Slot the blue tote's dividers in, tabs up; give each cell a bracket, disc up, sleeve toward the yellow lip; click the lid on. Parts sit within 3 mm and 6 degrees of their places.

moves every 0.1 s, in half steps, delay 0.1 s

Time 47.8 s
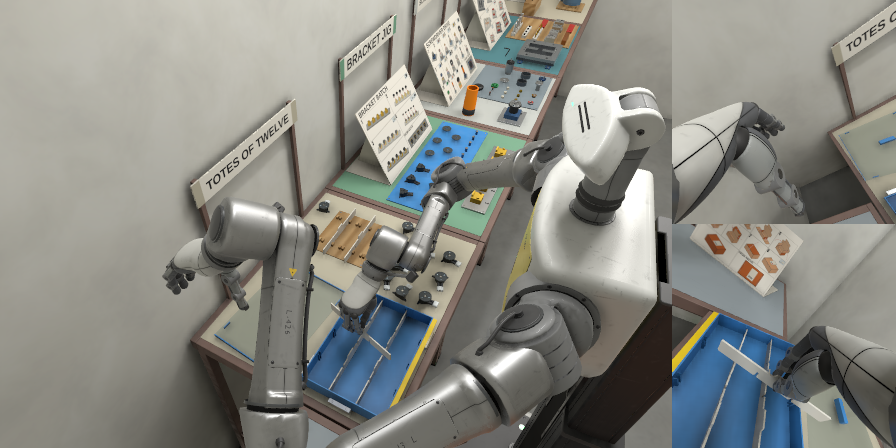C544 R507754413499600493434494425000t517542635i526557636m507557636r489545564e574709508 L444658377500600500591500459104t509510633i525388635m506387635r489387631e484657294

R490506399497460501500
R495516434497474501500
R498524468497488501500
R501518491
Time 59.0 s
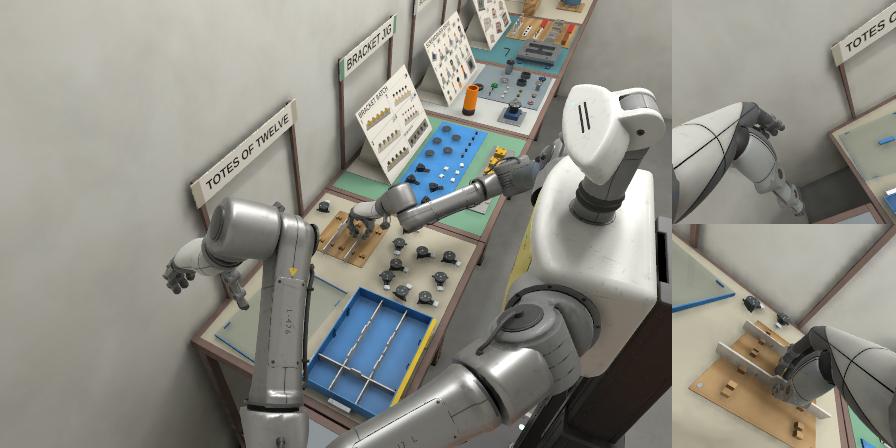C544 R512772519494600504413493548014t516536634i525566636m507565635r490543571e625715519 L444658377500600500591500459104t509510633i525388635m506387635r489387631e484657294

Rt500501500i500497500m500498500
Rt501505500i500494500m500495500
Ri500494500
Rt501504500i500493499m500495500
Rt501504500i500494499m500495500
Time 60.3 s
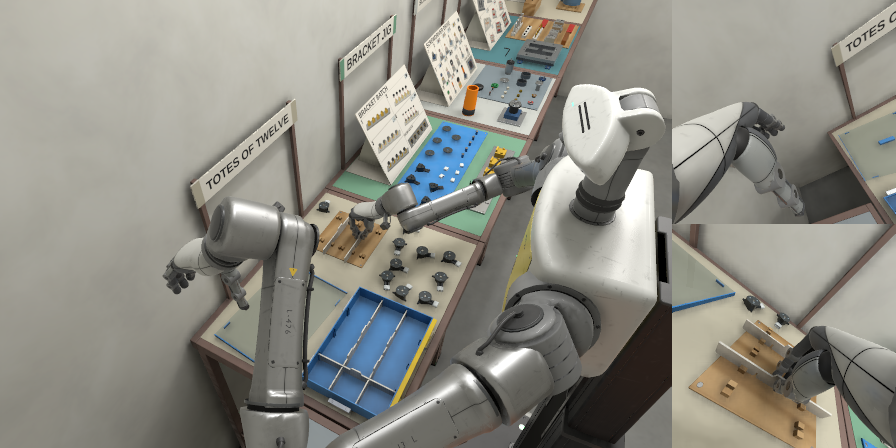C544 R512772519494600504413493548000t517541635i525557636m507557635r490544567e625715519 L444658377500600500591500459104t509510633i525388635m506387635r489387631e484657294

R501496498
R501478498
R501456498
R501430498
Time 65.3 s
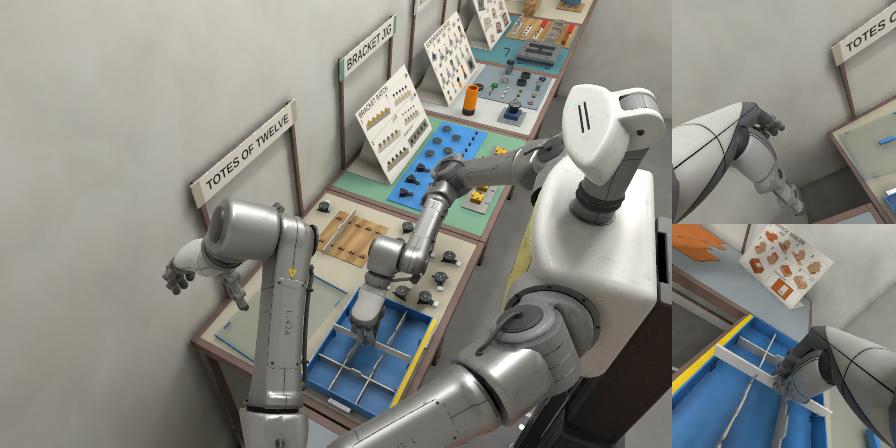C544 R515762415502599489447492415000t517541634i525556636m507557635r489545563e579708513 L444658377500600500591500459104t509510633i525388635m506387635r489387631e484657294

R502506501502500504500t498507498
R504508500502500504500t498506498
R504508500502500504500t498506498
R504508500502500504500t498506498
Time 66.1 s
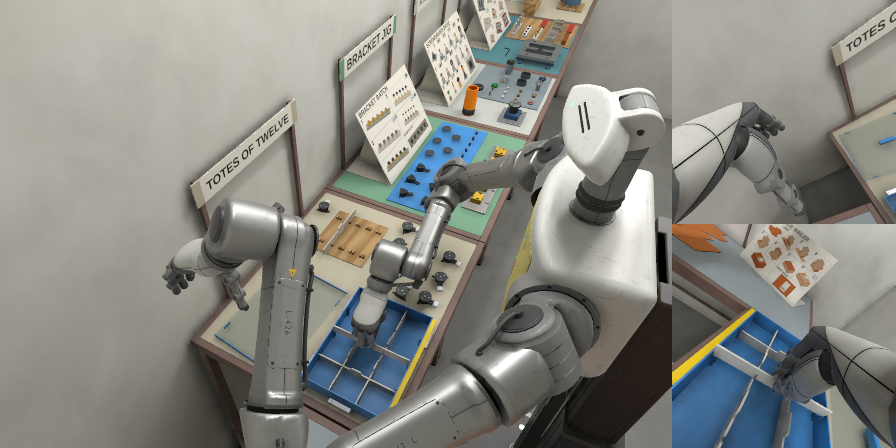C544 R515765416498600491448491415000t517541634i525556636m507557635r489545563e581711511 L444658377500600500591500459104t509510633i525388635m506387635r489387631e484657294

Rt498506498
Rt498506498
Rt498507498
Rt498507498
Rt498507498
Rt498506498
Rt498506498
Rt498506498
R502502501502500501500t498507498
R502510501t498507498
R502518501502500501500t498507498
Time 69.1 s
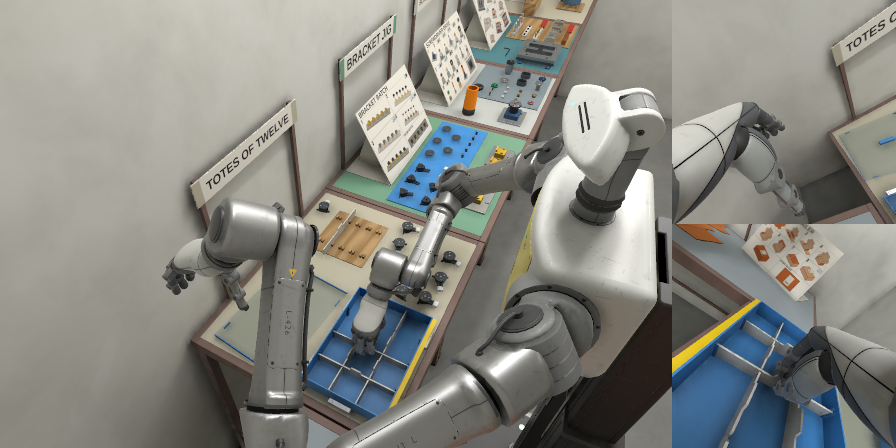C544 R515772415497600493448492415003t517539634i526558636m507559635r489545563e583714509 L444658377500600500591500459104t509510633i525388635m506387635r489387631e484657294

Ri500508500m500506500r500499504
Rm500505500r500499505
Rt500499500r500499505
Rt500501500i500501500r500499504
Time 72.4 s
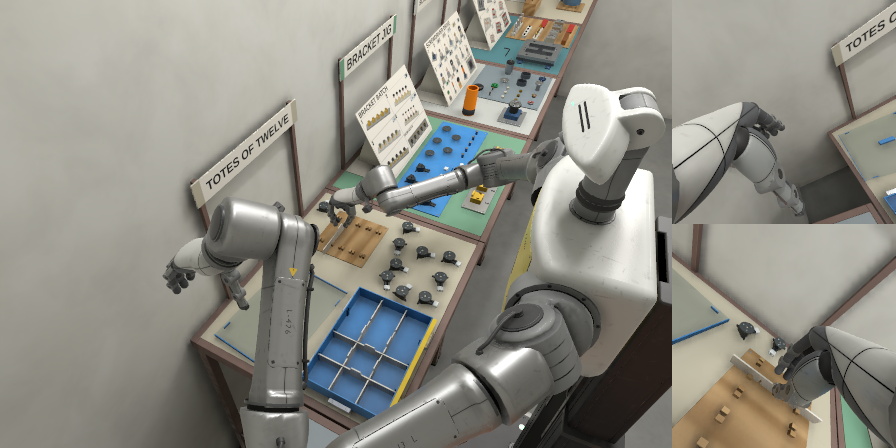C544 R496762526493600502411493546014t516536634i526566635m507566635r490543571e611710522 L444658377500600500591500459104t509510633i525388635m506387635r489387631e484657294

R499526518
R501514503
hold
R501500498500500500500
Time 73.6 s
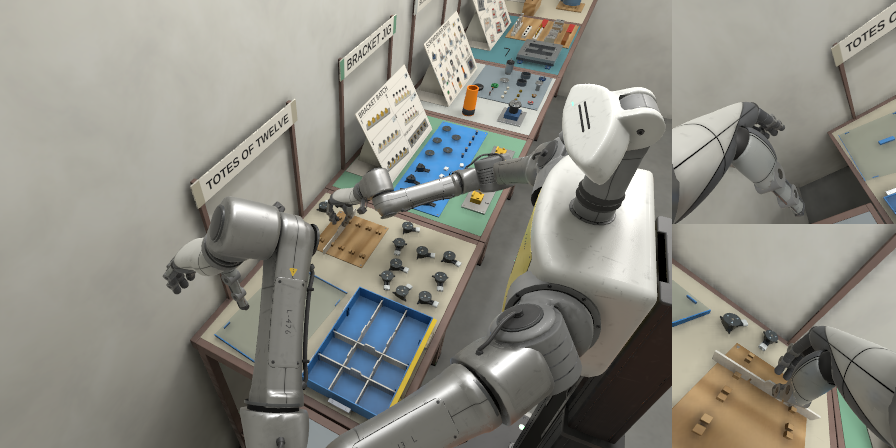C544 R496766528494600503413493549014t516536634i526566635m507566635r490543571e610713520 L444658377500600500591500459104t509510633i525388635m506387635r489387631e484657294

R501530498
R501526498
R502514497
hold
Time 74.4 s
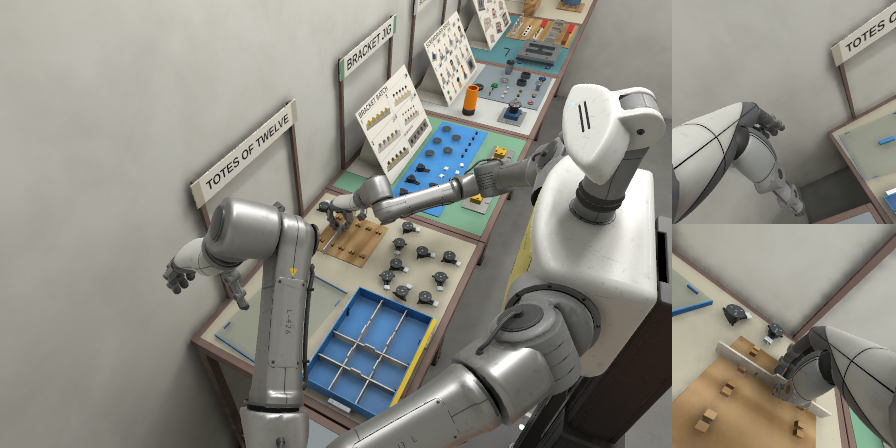C544 R496772528494600503413493549010t516538634i526564636m507564635r490543571e610715518 L444658377500600500591500459104t509510633i525388635m506387635r489387631e484657294

Rt501505500i500494500m500495500
Rt501505500i500494500m500495500
Rt501504500i500494500m500495500
Rt500502499i500498499m500499499
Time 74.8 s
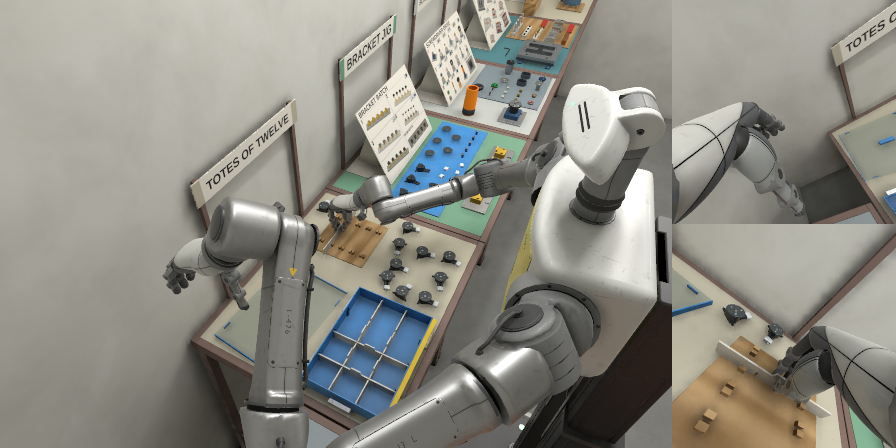C544 R496772528494600503413493549000t517542635i526558636m507558636r490543571e610715518 L444658377500600500591500459104t509510633i525388635m506387635r489387631e484657294

Rt501506497i499498498m499499498r500500498
Rt501507497r500500497
Rt501508498i499496499m500497499r500500497
Rt500506499r500500497
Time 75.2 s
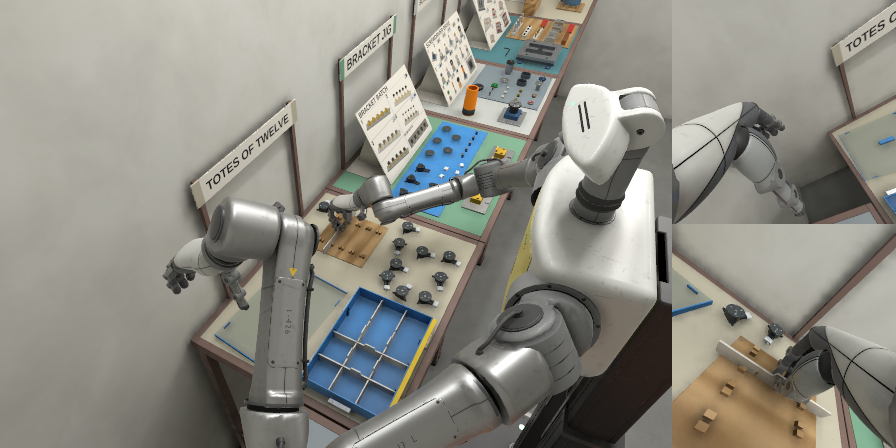C544 R496772528494600503413493549000t517543634i526558636m507559635r490544568e610715518 L444658377500600500591500459104t509510633i525388635m506387635r489387631e484657294

hold
Rr500501497
R503494499
R503478499
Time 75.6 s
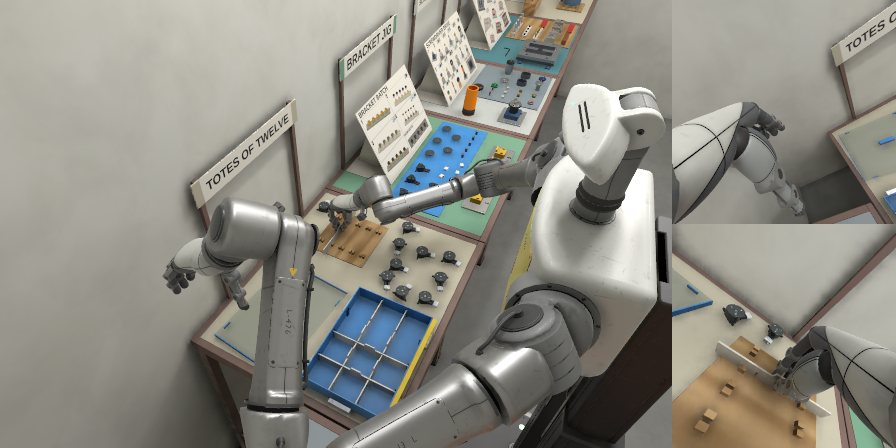C544 R496772528494600503413493549000t517542635i526558636m507558635r490544565e610715518 L444658377500600500591500459104t509510633i525388635m506387635r489387631e484657294

R502458501e497480517
R501432498e496470526
R504418489500496500500e499464530
R514430457500480500500e511466528
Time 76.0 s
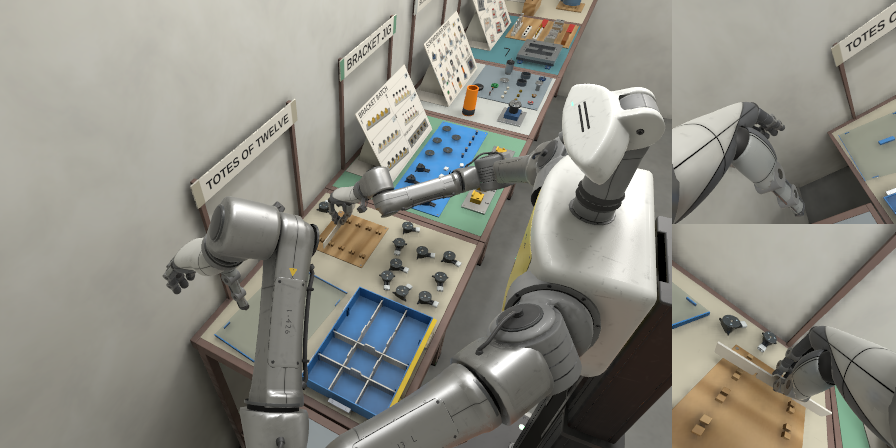C544 R496760528493600504413492548000t517542635i526558636m507558635r490545564e611710522 L444658377500600500591500459104t509510633i525388635m506387635r489387631e484657294

R524454424499464502500e523472523
R534480399497452501500
R537492387497446501500
R538498381498444499500
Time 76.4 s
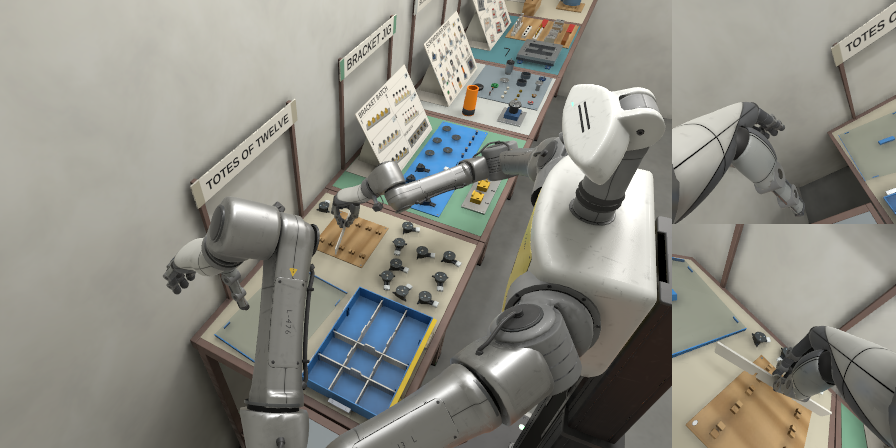C544 R502753509492600501402492519000t517542635i526558636m507558635r490545564e617705526 L444658377500600500591500459104t509510633i525388635m506387635r489387631e484657294

R538500381497442498500
R537500380496442500500
R537500380496442500500
R538500381497444498500
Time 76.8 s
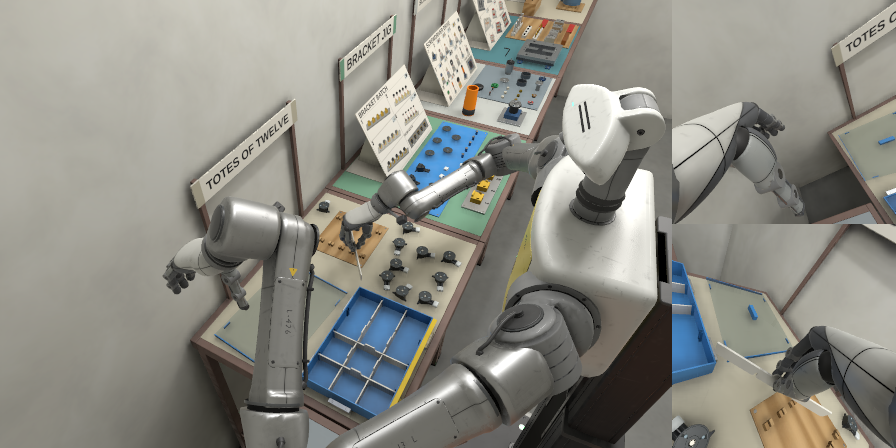C544 R509754484492600497403492478000t517542635i526558636m507558635r490545564e618702529 L444658377500600500591500459104t509510633i525388635m506387635r489387631e484657294

R538498381497442498500
R537498380495442497500
R537498380495444497500
R537498380497444498500
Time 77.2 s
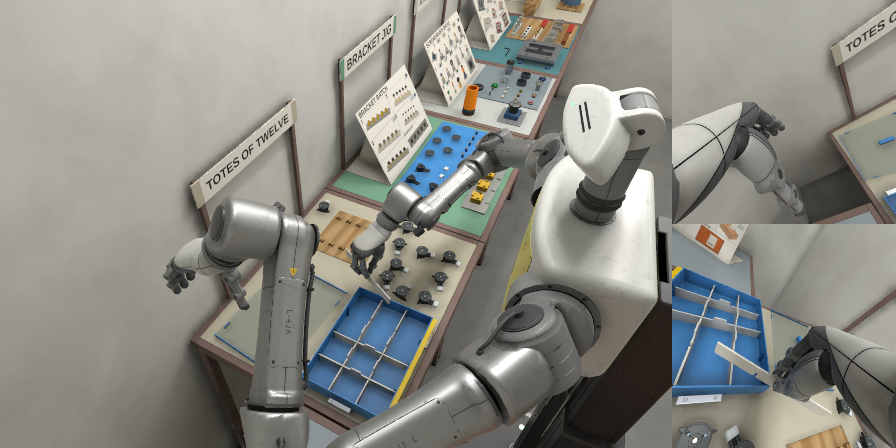C544 R517754459496600494419493442000t517542635i526558636m507558635r490545564e610699530 L444658377500600500591500459104t509510633i525388635m506387635r489387631e484657294

R535500382497444498500
R532502391497448498500
R530508406497454498500
R521518438498470499500
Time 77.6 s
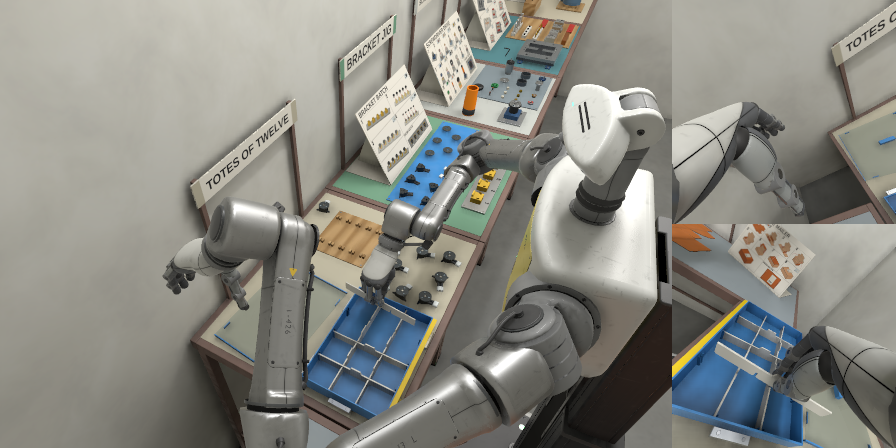C544 R524755437499600492445493417000t517542635i526558636m507558635r490545564e596699527 L444658377500600500591500459104t509510633i525388635m506387635r489387631e484657294

R511526469498486499500
R505520491
hold
R503498499
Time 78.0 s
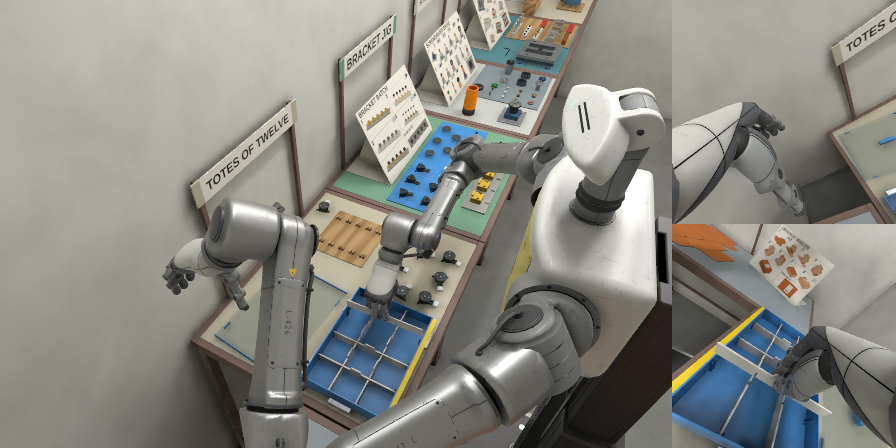C544 R525758433500600491450492413000t517542635i526558636m507558635r490545564e594701525 L444658377500600500591500459104t509510633i525388635m506387635r489387631e484657294

hold
R501498498
hold
hold
hold
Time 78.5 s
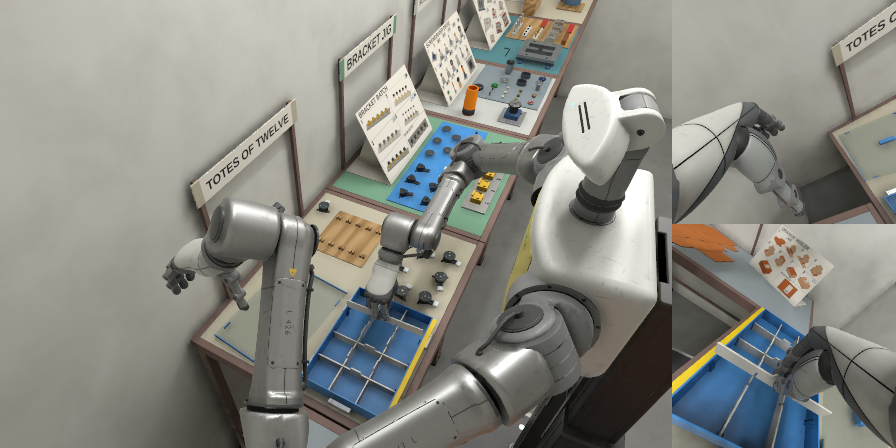C544 R525758433500600491450492413000t517542635i526558636m507558635r490545564e593701525 L444658377500600500591500459104t509510633i525388635m506387635r489387631e484657294

R503506499501502498500
R503512499504504498500
R503514499
R502512501
R499510502
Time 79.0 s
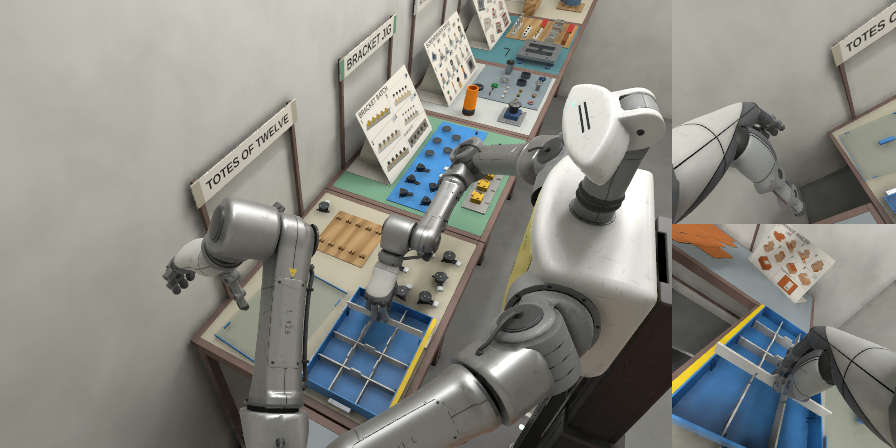C544 R525761433502600493449494414000t517542635i526558636m507558635r490545564e594703524 L444658377500600500591500459104t509510633i525388635m506387635r489387631e484657294

R499506502
R500504500
R503506499502500504500
R503508499
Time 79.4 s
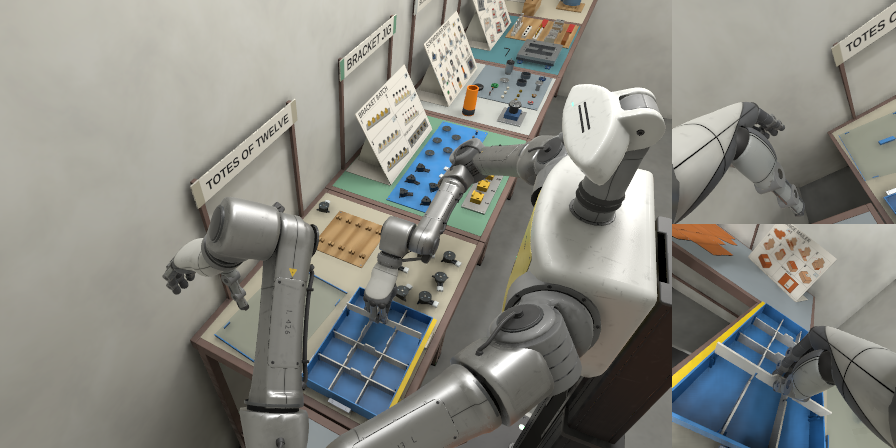C544 R524763433501600493449494414000t517542635i526558636m507558635r490545564e594704523 L444658377500600500591500459104t509510633i525388635m506387635r489387631e484657294

R505508499501500505500
R504508500501500505500
R504508500
R503506499502500501500
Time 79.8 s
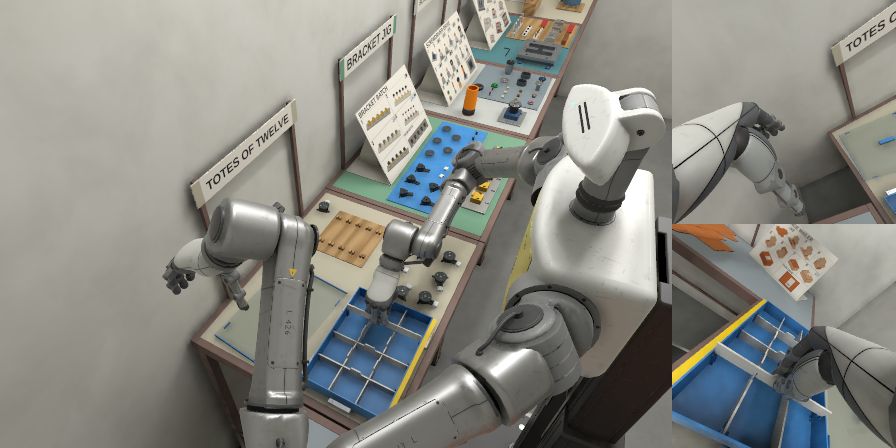C544 R525765433498600494449494414000t517542635i526558636m507558635r490545564e596706522 L444658377500600500591500459104t509510633i525388635m506387635r489387631e484657294

R503504499502500501500
Rt501507498m500498500r500501499
hold
hold
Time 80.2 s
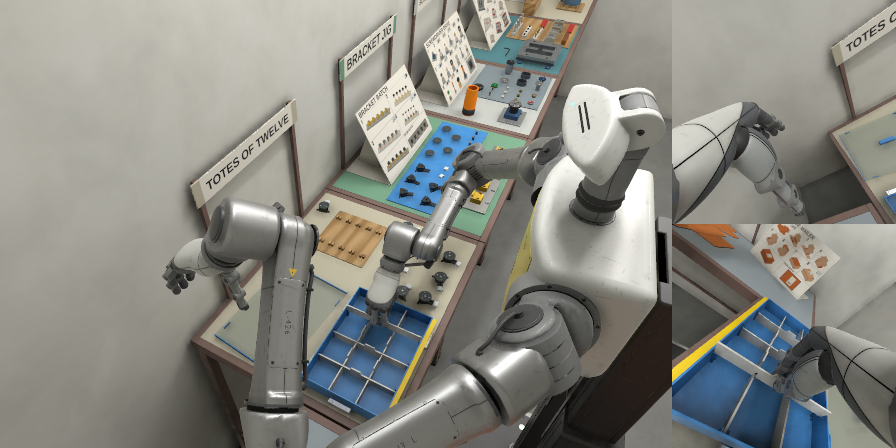C544 R525766433498600495449494414000t517542635i526558636m507558636r490545564e596707522 L444658377500600500591500459104t509510633i525388635m506387635r489387631e484657294

hold
hold
R502506501499500502500
R503514502498500503500
R503522502500500504500
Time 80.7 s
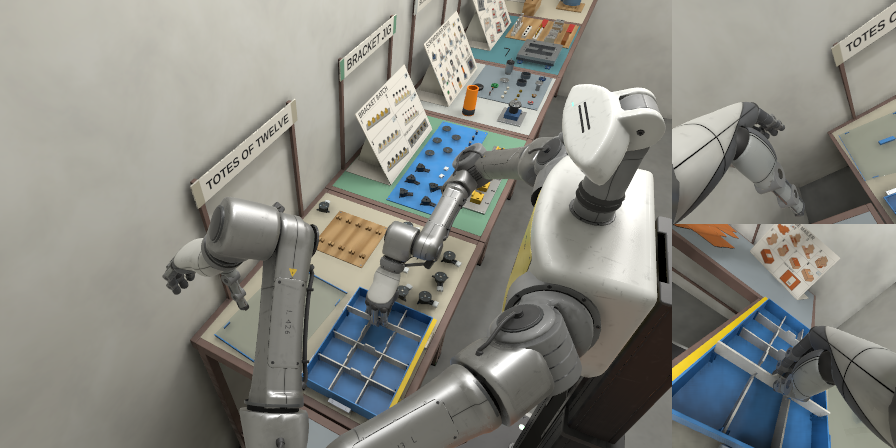C544 R525767433497600495449494414000t517542635i526558636m507558636r490546563e597707522 L444658377500600500591500459104t509510633i525388635m506387635r489387631e484657294

R503524502
R503522499499500502500
R503516499
R503508499
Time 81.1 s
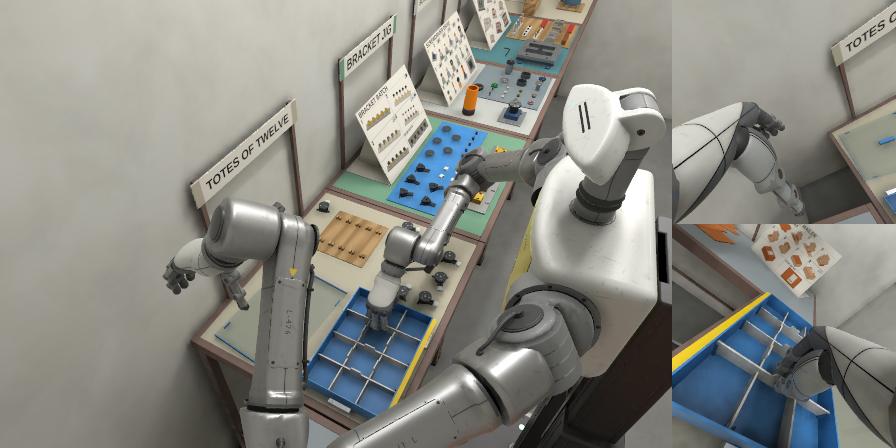C544 R525771433495600494449493414000t517542635i526558636m507558636r490546563e598709520 L444658377500600500591500459104t509510633i525388635m506387635r489387631e484657294

hold
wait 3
Rt501503499i499498499m500499499
Rt500499500i500499500m500499500
Ri500501500m500501500
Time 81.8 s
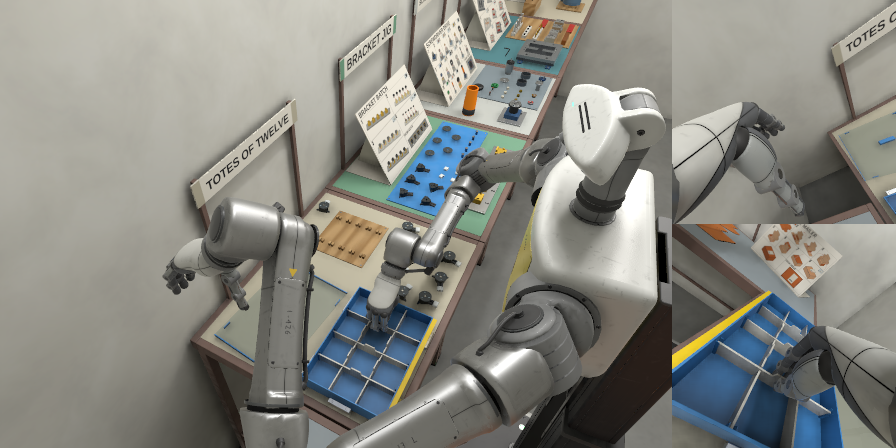C544 R525772433495600494449492414000t517542635i526558636m508559636r490546563e599710520 L444658377500600500591500459104t509510633i525388635m506387635r489387631e484657294

Ri500501500
Rt500499500i500502500m500502500
Rm500502500
Rt499495500i500505500m500505500
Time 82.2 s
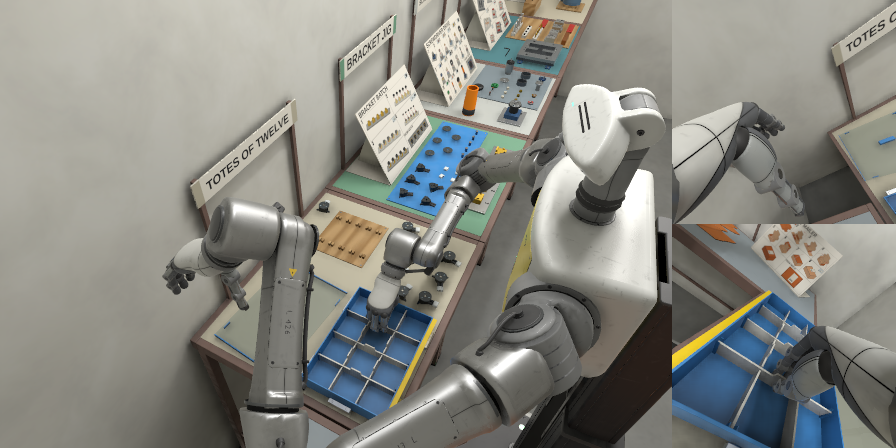C544 R525772433495600494449492414003t517540635i526560636m508560636r490546563e599710520 L444658377500600500591500459104t509510633i525388635m506387635r489387631e484657294

Rt499494500i500507500m500506500r500499504
Rt499496500i500505500r500499505
Rm499502499r500499505
Rr500499504
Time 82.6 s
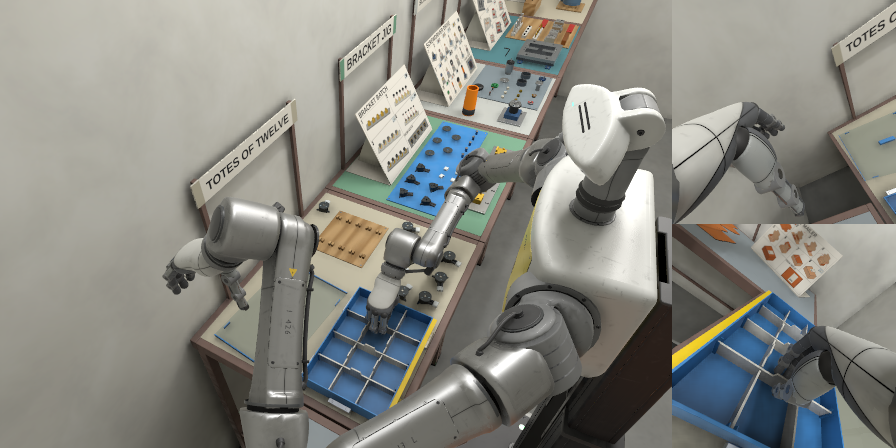C544 R525772433495600494449492414014t516535635i526566636m507566636r490544568e599710520 L444658377500600500591500459104t509510633i525388635m506387635r489387631e484657294

hold
hold
hold
Rr500500501
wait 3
R502492501
R502478501
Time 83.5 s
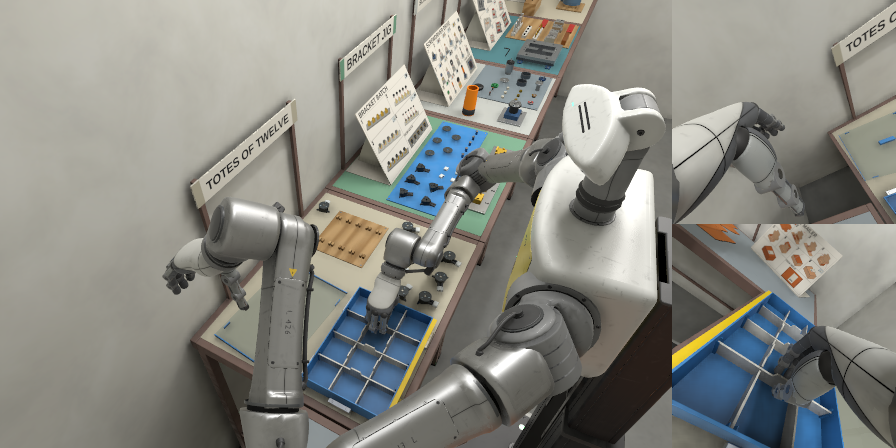C544 R525772433495600494449492414015t516535635i526566636m507566635r490544572e599709520 L444658377500600500591500459104t509510633i525388635m506387635r489387631e484657294

R503462499
R503448499
R502448501
R502458501
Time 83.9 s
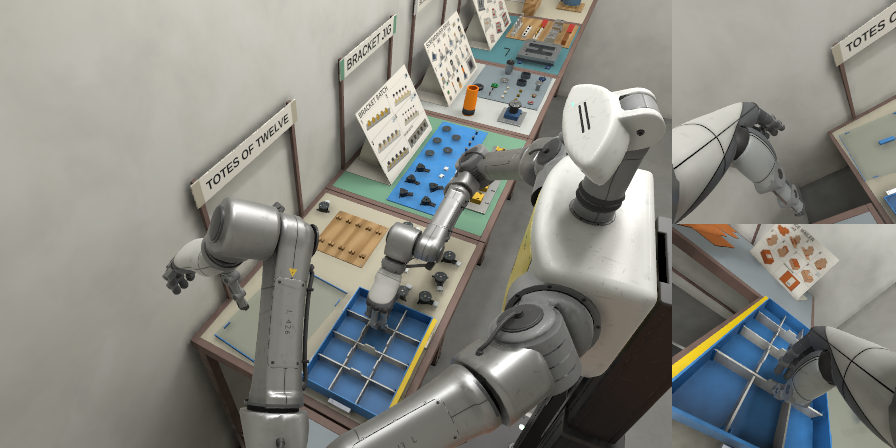C544 R525764433495600494449492414015t516535635i526566636m507566635r490544572e597706523 L444658377500600500591500459104t509510633i525388635m506387635r489387631e484657294

R503474499
hold
hold
hold
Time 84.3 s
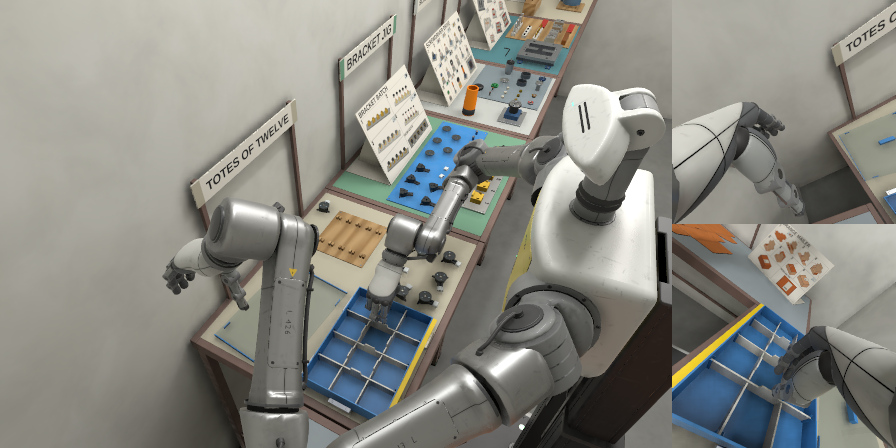C544 R525759433495600494449492414015t516535635i526566636m507566635r490544572e596704524 L444658377500600500591500459104t509510633i525388635m506387635r489387631e484657294

Rt500499500i500502500m500499500
Rt498490501i499514502m499493496
Rt496474502i497530503m499481474
Rt494462499i494538499m500481456
Rt495466497i495530496m501492457
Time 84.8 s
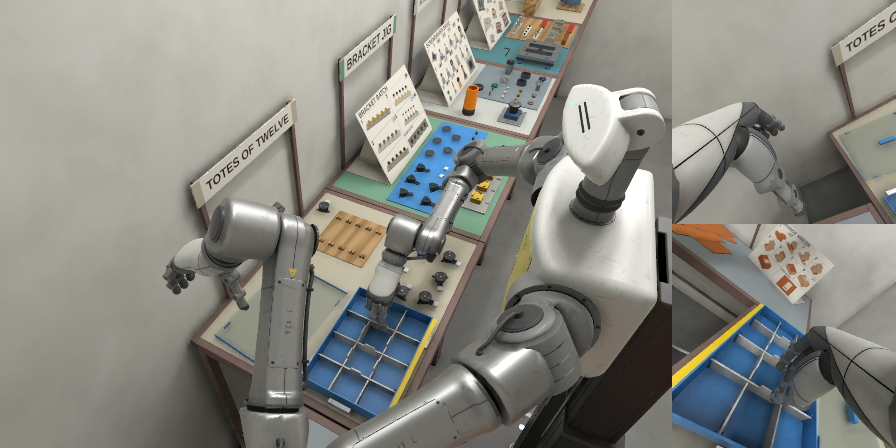C544 R525759433495600494449492414036t513517637i524590639m505550617r490544572e596704524 L444658377500600500591500459104t509510633i525388635m506387635r489387631e484657294

Ri493516495m501499477
Ri496508497m501500492
Rm500501495
hold
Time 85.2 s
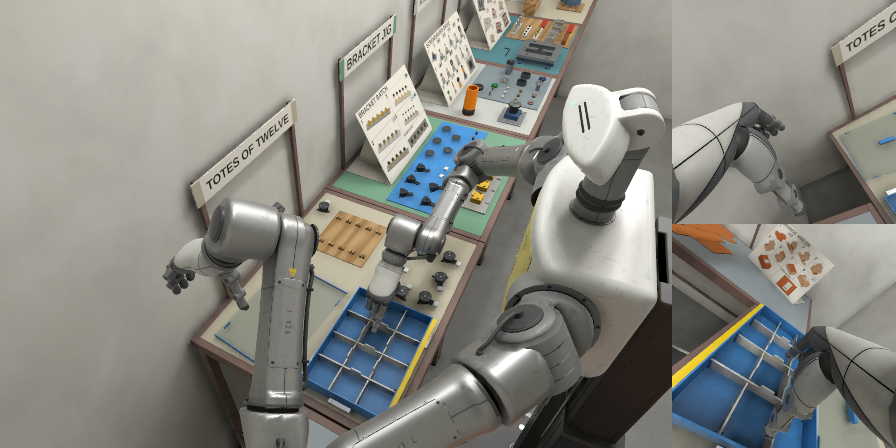C544 R525759433495600494449492414070t509490633i517609635m507546583r490544572e596704524 L444658377500600500591500459104t509510633i525388635m506387635r489387631e484657294

R512500507503504502500t501505501i500499500m500501498
R528500519505514508500t501509501i499495500
R556502535511526513500t502511501i500493500
R582504553517538519500t502510500i500495499
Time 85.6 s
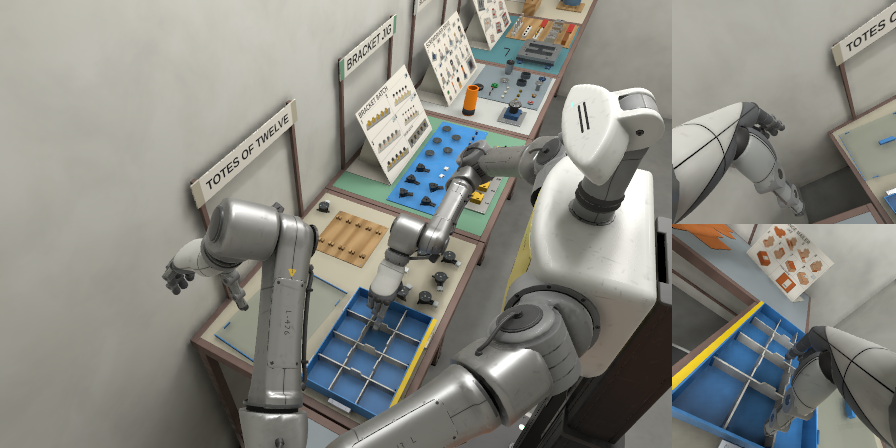C544 R528759436492600497444493418061t510497634i516602637m507547580r490544572e607708523 L444658377500600500591500459104t509510633i525388635m506387635r489387631e484657294

R598506565523548523500t502509499
R607508571528554524500t502509500i500496499
R602516567528552519500t502509500i500493499
R586534558528544516500t502510500i500490499
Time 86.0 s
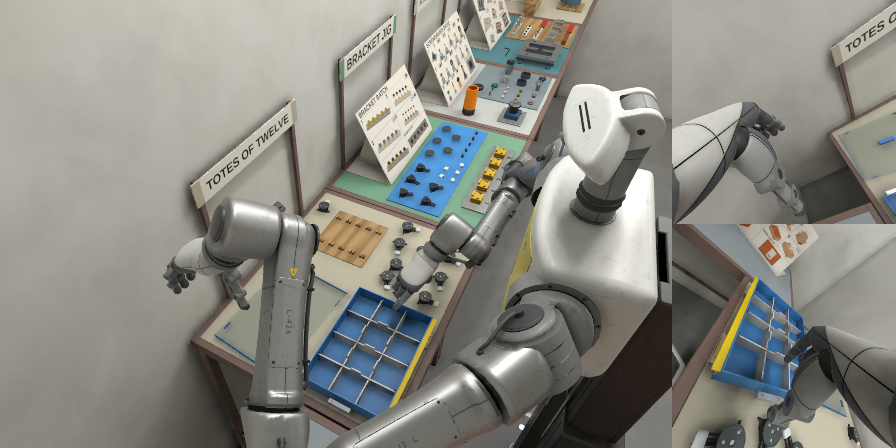C544 R548761450480596518420494440046t512509634i517596636m507547580r490544572e646715513 L445658377500600500591500459104t509510633i525388635m506387635r489387631e484657294

R558546539522530511500t501503500i500490500e600510441
R531548518513516505500t500502500i499495500
R509534508t500502500i499496500
R502516501t500501500
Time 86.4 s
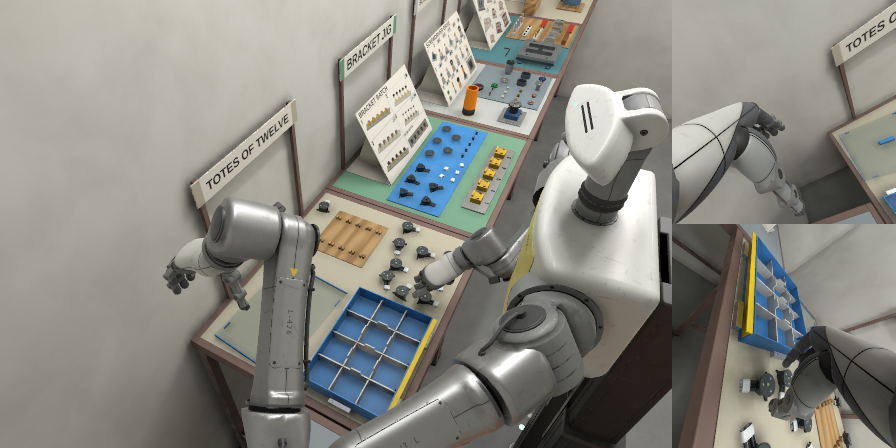C544 R558769458479592533411495455034t513515634i516585635m507547580r490544572e660717504 L444658377500600500591500459104t509510633i525388635m506387635r489387631e484657295

Rt500501500i500498500
Rt500499500
Rt500504500i501494500m500500498r500500498
R503500499t500500501i500499500m499500500r499500500
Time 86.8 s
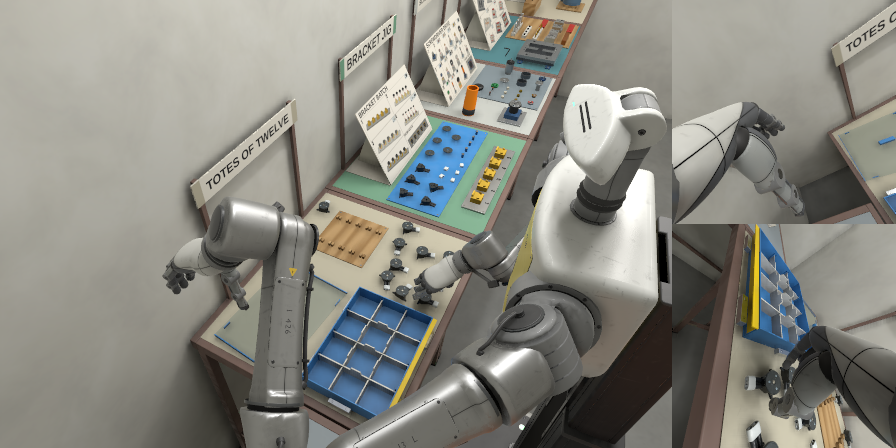C544 R558770458479592533411495455032t513517634i516583635m507547580r490544571e660717504 L444658377500600500591500459104t509510633i525388635m506387635r489387631e484657295

Rt500501500i500499500m500500501
Ri500503500m500500501r500500501
hold
Ri500501500
hold
R502504501t500501500
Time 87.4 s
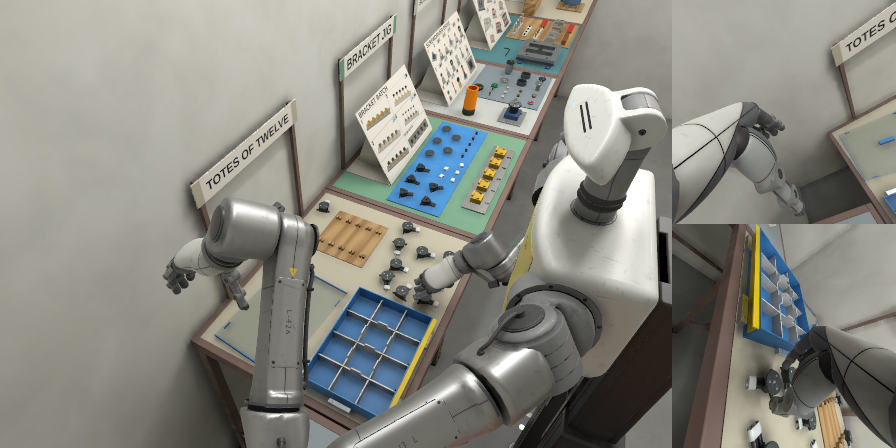C544 R558771458479592533411495455030t513518634i516583635m507547580r489544571e660717504 L444658377500600500591500459104t509510633i525388635m506387635r489387631e484657294

R502512501t500506500i500495500m500500498r500500498
R503516499t500501500i500499500m501500500r500499500
R501516498t500502500i500498500m500500501r500500501
R503512499t500499500i500501500m500500501r500500501
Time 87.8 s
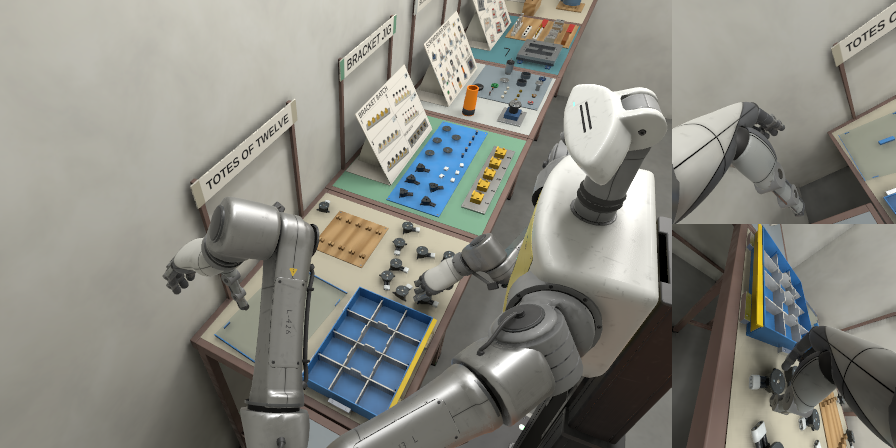C544 R558774458479592533411495455027t514521634i516581635m507547580r489543571e661718503 L444658377500600500591500459104t509510633i525388635m506387635r489387631e484657294

hold
R503500499
hold
Rt501504500i500497500
Rt501505500i500496500
Rt501505500i500496500
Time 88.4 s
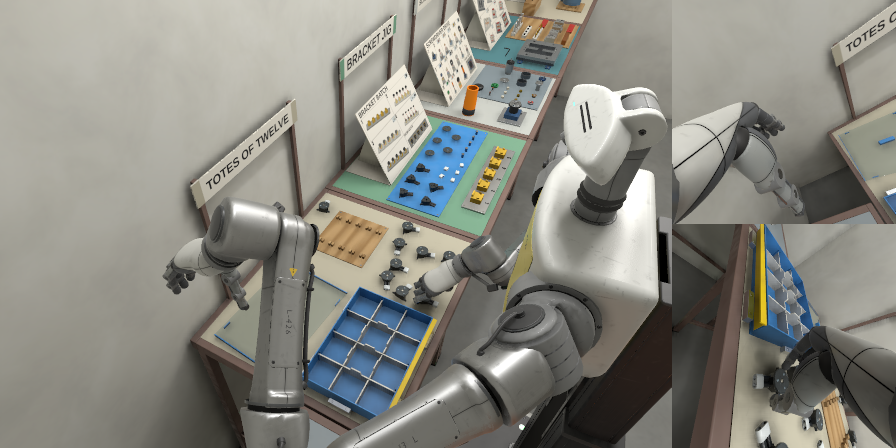C544 R558774458479592533411495455023t514524634i516579635m507547580r489543572e661718503 L444658377500600500591500459104t509510633i525388635m506387635r489387631e484657295

Rt501504500i500496500
Rt501504500i500496500
Rt500502500i500498500
Rt500504499i500496499m500500497r500500497
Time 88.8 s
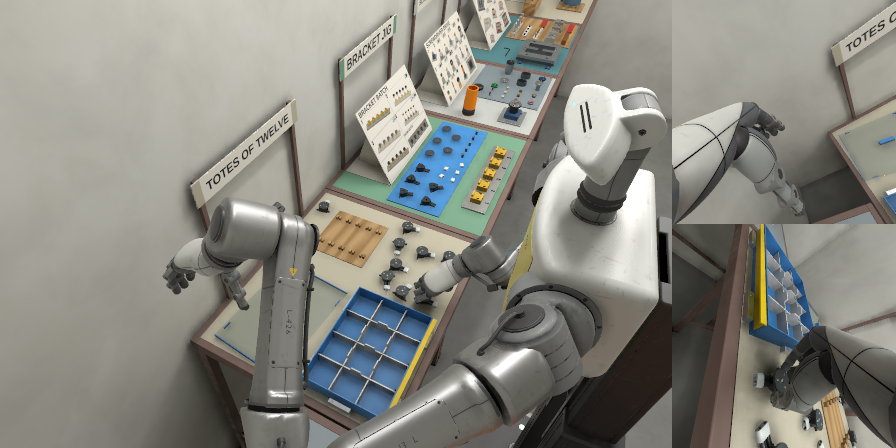C544 R558774458479592533411495455020t514526634i516577636m507547580r489543572e661718503 L444658377500600500591500459104t509510633i525388635m506387635r489387631e484657295

Rt500504499
Rt500506499i500494499m500500496r500500497
Rt500506499m500500497r500500497
Rt500505499i501494499m500500497
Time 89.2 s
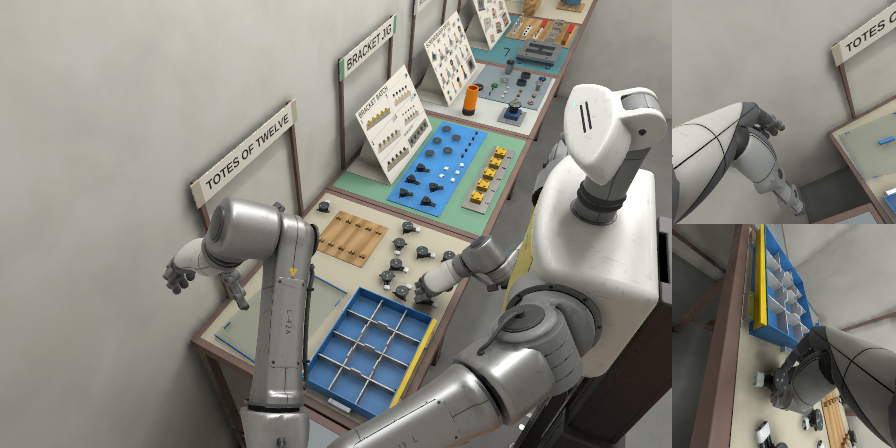C544 R558774458479592533411495455019t515526634i516577635m507547576r489543568e661718503 L444658377500600500591500459104t509510633i525388635m506387635r489387631e484657295

Rt500505499m500500497r500501498
hold
R502488501
R502470501
R500448496
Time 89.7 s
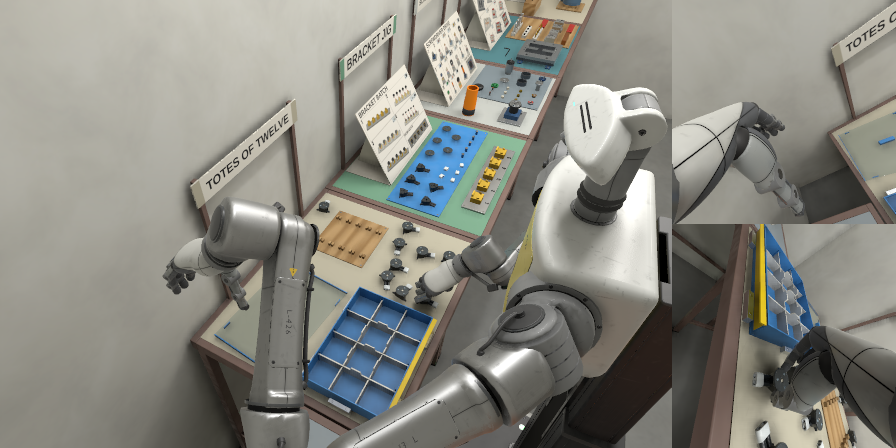C544 R558773458478592533411495455019t515526634i516576635m507547573r489544566e661717504 L444658377500600500591500459104t509510633i525388635m506387635r489387631e484657295

R495428488
R480434463e449530495
R461462428t500506499r500501499
R450486408
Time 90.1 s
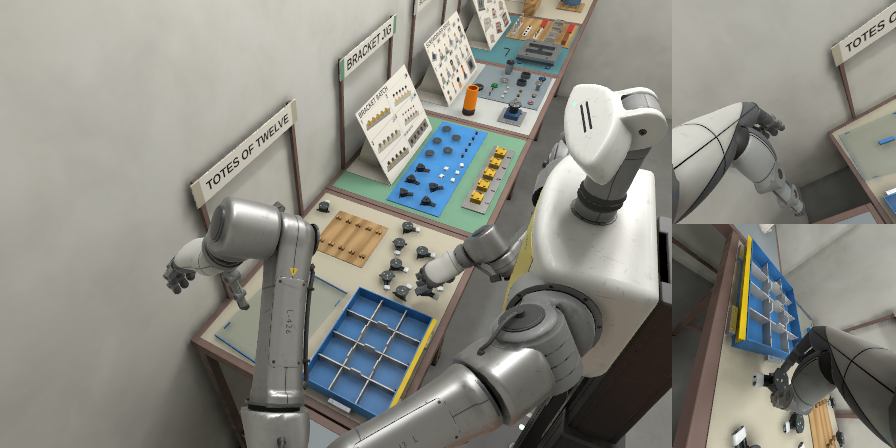C544 R555761453478592533411495455019t515526634i517576635m507547573r489544566e652724501 L444658377500600500591500459104t509510633i525388635m506387635r489387631e484657295

R450496405
R460500423
R474504450500498500500
R488506474
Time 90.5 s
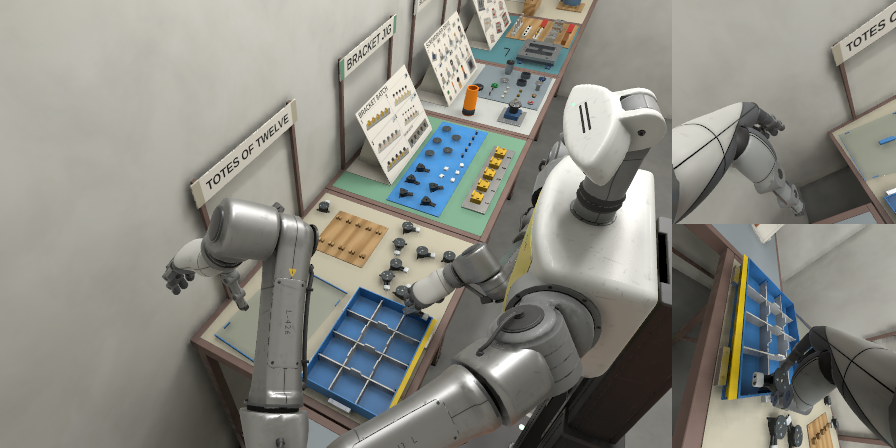C544 R545760435479592533411496455019t515526634i517576635m507547573r489545565e639736486 L444658377500600500591500459104t509510633i525388635m506387635r489387631e484657295

hold
hold
R502500501
hold
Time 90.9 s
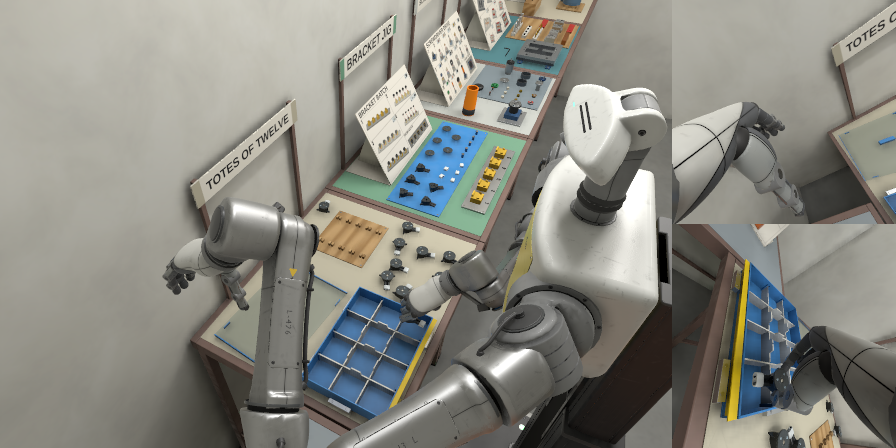C544 R544761433479592533411496455019t515526634i517576635m507547573r489545565e638737485 L444658377500600500591500459104t509510633i525388635m506387635r489387631e484657294

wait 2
Rt500505499
Rt500505499
Rt500506499
Rt500506499
R504506500t500506499e495496509
R504518500501496498500t500505499e497494512
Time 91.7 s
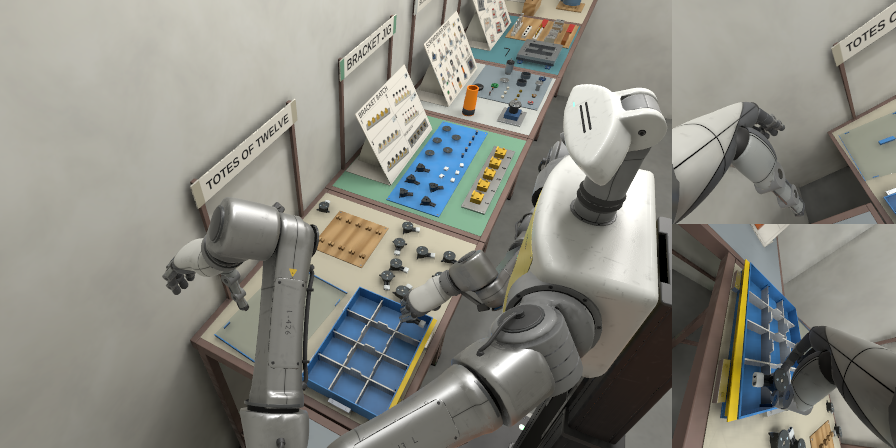C544 R544761433478592533411495455019t515526634i517576635m507547573r489545565e638737486 L444658377500600500591500459104t509510633i525388635m506387635r489387631e484657294

R503530502t500505499e503494511
R503536502t500506499
R503536502t500506499
R503532502t500506499
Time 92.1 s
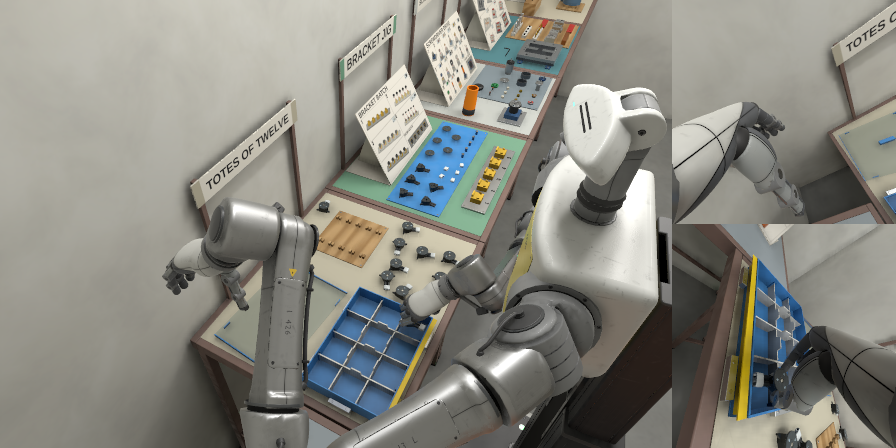C544 R544768433479592533412497453019t515526634i517576635m507547573r489545565e639736487 L444658377500600500591500459104t509510633i525388635m506387635r489387631e484657294

R503526499t500505499
R503516499t499505499
R502510501t499506499
R502506501t499506499
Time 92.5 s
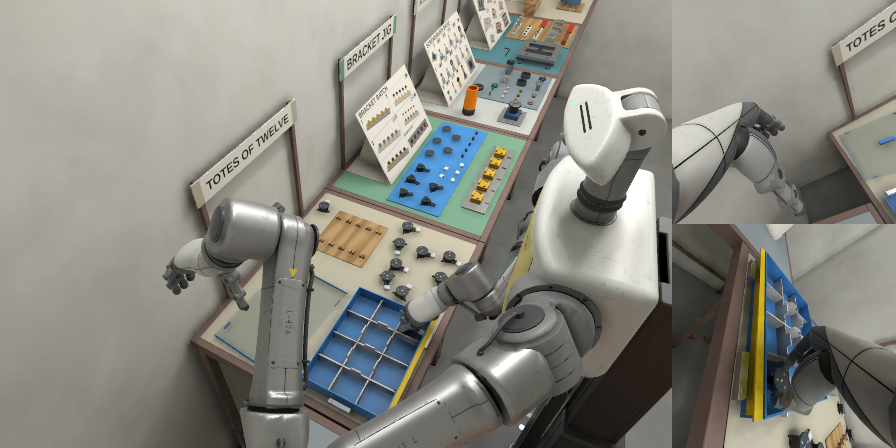C544 R544773433479592533412497453019t515526634i517576635m507547573r489545565e641736487 L444658377500600500591500459104t509510633i525388635m506387635r489387631e484657294

Rt500503500i500497500
Rt500499500i500499500
Ri500501500
hold
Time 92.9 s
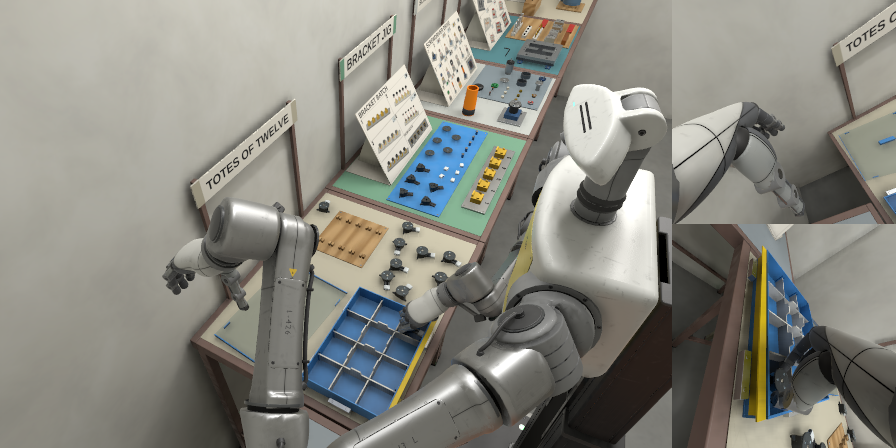C544 R544773433479592533412496453021t514524634i516577635m507547573r489545565e641736487 L444658377500600500591500459104t509510633i525388635m506387635r489387631e484657294

Rt500499500i500501500
Ri500501500
Rt500498500i500502500
Rt500498500m500500501r500500501
Rt500498500m500500504r500499503
Rr500499503
Rt500498500
